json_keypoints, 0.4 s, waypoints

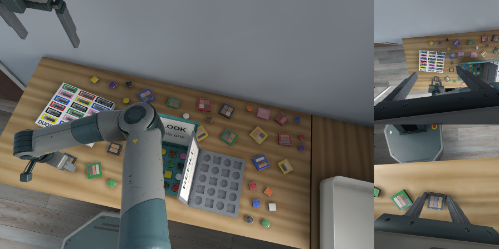R 405 167 12, 1 0 -100, 26 97 0, 64. L 657 129 432, 0 0 -100, 0 -100 0, 128. Camera 251 -254 978, 38 -2 -93, 14 -99 7
{"right": {"points": [403.9, 167.5, 132.4, 393.7, 126.4, 12.5, 415.6, 207.9, 12.4]}, "left": {"points": [657.4, 128.7, 551.9, 657.2, 54.7, 431.9, 657.1, 202.7, 431.9]}}

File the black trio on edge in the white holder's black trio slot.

{"right": {"points": [404.5, 166.9, 137.0, 397.4, 137.6, 17.0, 412.9, 196.0, 17.0]}, "left": {"points": [655.7, 129.2, 547.8, 655.7, 55.3, 427.7, 655.5, 203.3, 427.8]}}
